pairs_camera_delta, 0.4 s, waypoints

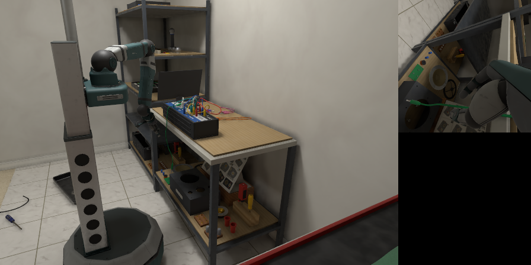R -267 15 1738, 47 83 31, -16 -26 95, 13, tips 15 27 124, 16 66 126, 6 44 74. Base. Camera 1339, 0 -94 -35

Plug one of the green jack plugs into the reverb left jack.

position x=+2 y=+137 z=+78 rotation rx=+2.9 ry=+0.0 rz=-0.1 grip=+1 thumb thumb_x=+0 thumb_y=+0 thumb_z=+0 index index_x=+1 index_y=+1 index_z=+0 middle middle_x=+0 middle_y=+0 middle_z=+0 | base forward=+0 left=+0 turn_left=+0.0
